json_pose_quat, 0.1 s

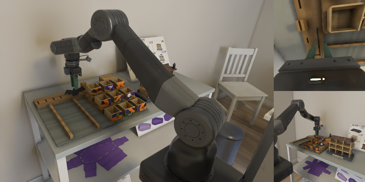R 761 107 81, 0 0 -100, -100 1 0, 28. Base. Camera -162 448 547, 68 -58 -45, -62 -78 7
{"arm": {"position": [0.761, 0.107, 0.081], "rotation": [0.000, 0.704, -0.710, -0.002], "gripper": 0.028}, "base": [0.000, 0.000, 0.000]}

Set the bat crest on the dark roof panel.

{"arm": {"position": [0.762, 0.106, 0.057]}}
